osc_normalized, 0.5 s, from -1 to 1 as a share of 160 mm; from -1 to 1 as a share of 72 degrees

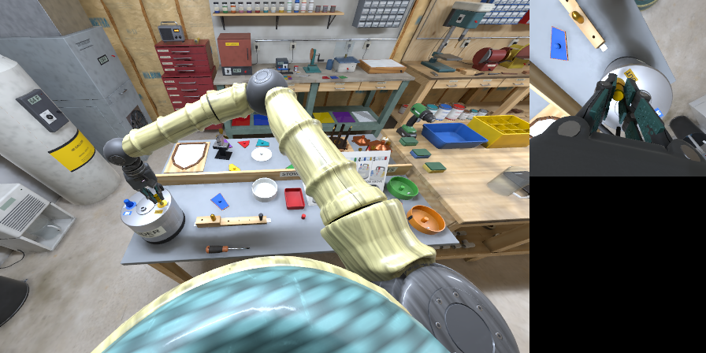R 675 247 272, 0 0 -100, -33 94 0, 15. Base. Head -20 48. Camera 124 -26 861, 63 -23 -74, -34 -94 0

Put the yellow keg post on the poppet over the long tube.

[0.015, 0.038, 0.000, -0.005, -0.003, 0.014, 0.85, 0.000, 0.000, 0.000, 0.000, 0.000]
